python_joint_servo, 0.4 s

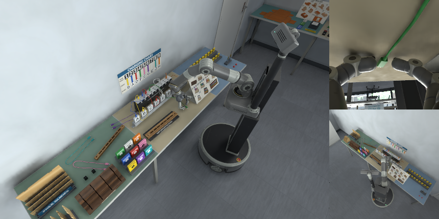R joints -26 59 -19 90 2 76 76, 506 127 8, -48 -2 -88, -17 -98 11, 24, tips 0 -24 157, 30 122 160, 0 23 160, -30 122 159. Torso joints 797. Base. Camera 176 1356 1442, 27 -59 -76, -91 -41 0
arm.servo_j([-0.457, 1.034, -0.323, 1.564, 0.029, 1.327, 1.333])
arm.gripper.move(0.024)
arm.move_thumb(0.000, -0.024, 0.157)
arm.move_index(0.030, 0.122, 0.160)
arm.move_middle(0.000, 0.023, 0.160)
arm.move_ring(-0.030, 0.122, 0.159)
torso.move(0.797)
base.move(0.000, 0.000, 0.000)

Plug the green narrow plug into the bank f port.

arm.servo_j([-0.455, 1.039, -0.323, 1.558, 0.026, 1.328, 1.332])
arm.gripper.move(0.016)
arm.move_thumb(0.000, -0.020, 0.158)
arm.move_index(0.030, 0.125, 0.157)
arm.move_middle(0.000, 0.018, 0.160)
arm.move_ring(-0.030, 0.124, 0.157)
